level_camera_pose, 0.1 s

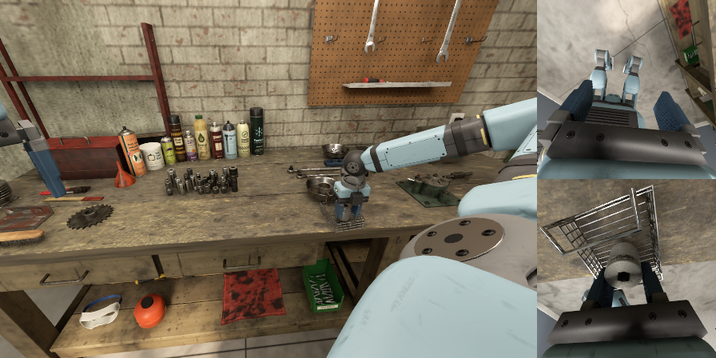R 256 445 580, 0 100 -1, 99 0 12, 44. L -263 116 163, 0 100 0, 63 0 78, 94. Camera 499, 0 49 87, 100 0 0
R564611395500600499599500512044 L434529291500600500563500578094

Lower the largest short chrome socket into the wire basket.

R564614395500600500599500512038 L434529290
